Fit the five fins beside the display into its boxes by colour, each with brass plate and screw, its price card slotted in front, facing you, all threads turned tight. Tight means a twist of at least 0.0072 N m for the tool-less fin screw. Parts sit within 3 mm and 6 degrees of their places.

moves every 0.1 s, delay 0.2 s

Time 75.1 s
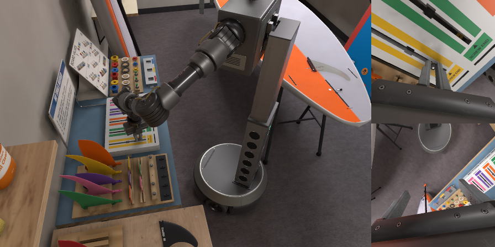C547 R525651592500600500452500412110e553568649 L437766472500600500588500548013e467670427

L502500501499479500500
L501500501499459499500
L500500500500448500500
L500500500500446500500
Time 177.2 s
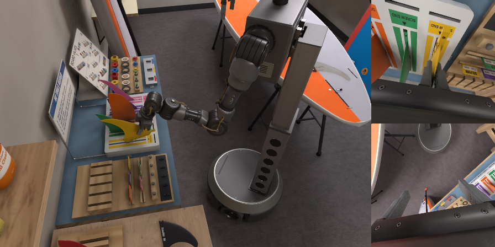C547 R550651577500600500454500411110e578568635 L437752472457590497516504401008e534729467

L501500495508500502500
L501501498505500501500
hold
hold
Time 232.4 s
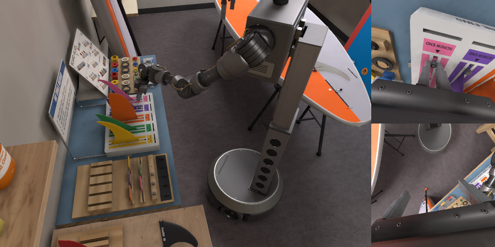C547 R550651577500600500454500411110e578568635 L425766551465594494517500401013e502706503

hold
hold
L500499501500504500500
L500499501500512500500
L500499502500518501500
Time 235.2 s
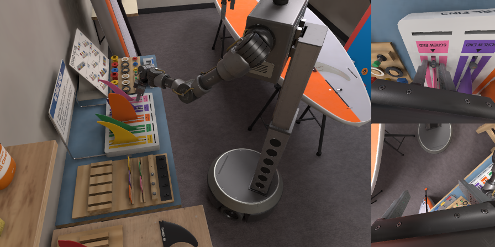C547 R550651577500600500454500411110e578568635 L425766552465594503492500400025e503708499

L500500497499488500500
L501499496500495501500
L510500497
L519500501
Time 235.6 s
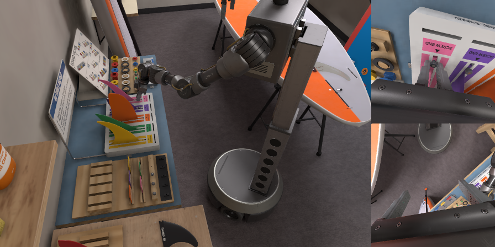C547 R550651577500600500454500411110e578568635 L425766551465594494516500401016e502706503

L517500504
L506500505
L486500502
L472500498
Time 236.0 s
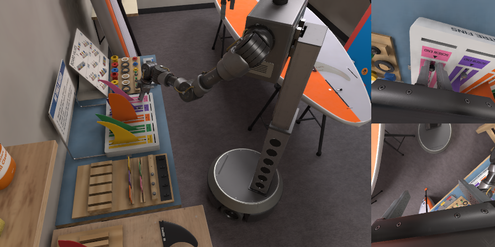C547 R550651577500600500454500411110e578568635 L430766552464593494517500401016e505709500

L476500494
L492500493
L512501496
L525499502500500500500
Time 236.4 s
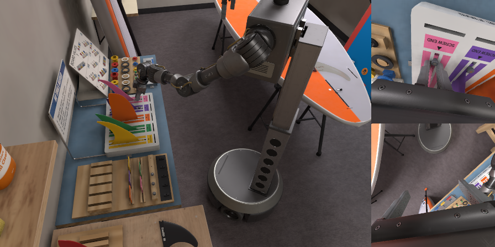C547 R550651577500600500454500411110e578568635 L423766551465593494517500401016e500704504

L525501506
L510499506
L490500503
L478500498
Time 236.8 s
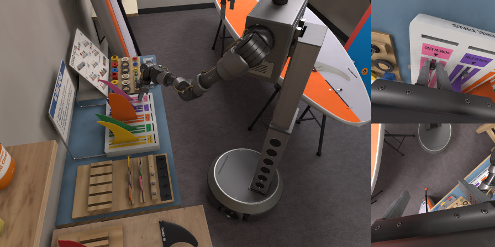C547 R550651577500600500454500411110e578568635 L429766552464593494516500401016e504708501

L481501495
L494500494
L512500496
L523499501
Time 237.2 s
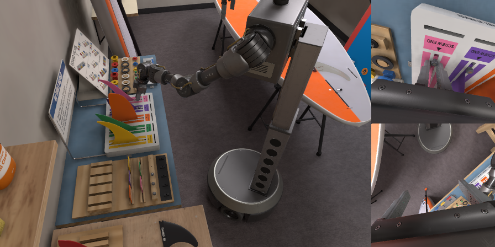C547 R550651577500600500454500411110e578568635 L423766551465593494517500401016e501704504

L520500504
L507500505
L489500503
L479501499
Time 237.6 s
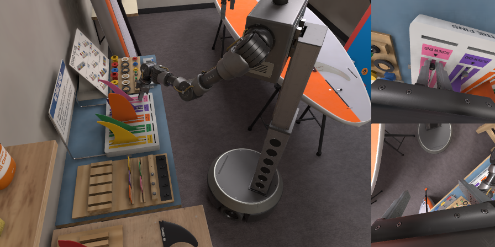C547 R550651577500600500454500411110e578568635 L429766552464593494516500401016e504709501

L482501495
L494500494
L511500496
L522499501
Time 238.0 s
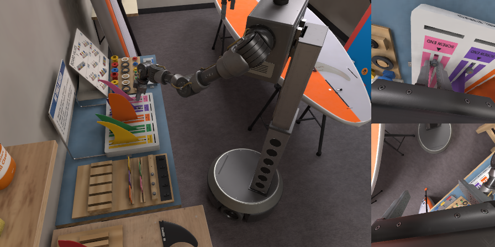C547 R550651577500600500454500411110e578568635 L423766551465593494517500401016e501704504

L519500504
L508500505
L495500503
L487501501
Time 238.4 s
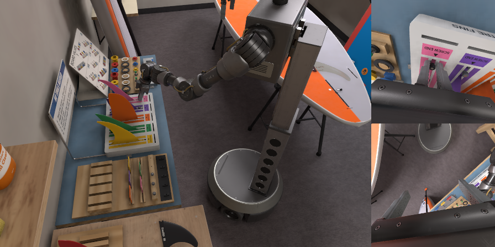C547 R550651577500600500454500411110e578568635 L428766552464593494516500401016e504708501

L488501500
hold
L499499501
hold
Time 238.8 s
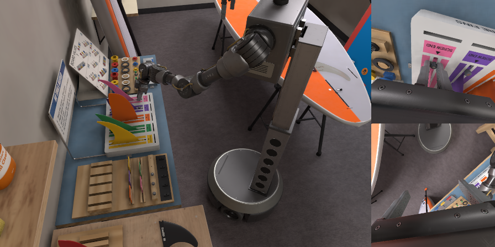C547 R550651577500600500454500411110e578568635 L425766552465594494517500401017e502705503

hold
L500499500
L500499498500500500493
hold
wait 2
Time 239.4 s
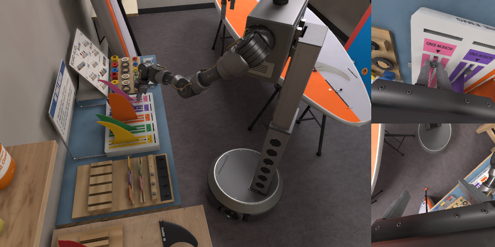C547 R550651577500600500454500411110e578568635 L425766552465593494517500401016e502706503

L501500500500501500500
L501500501500508500496
L500500501500516500500
L500500501500520500500
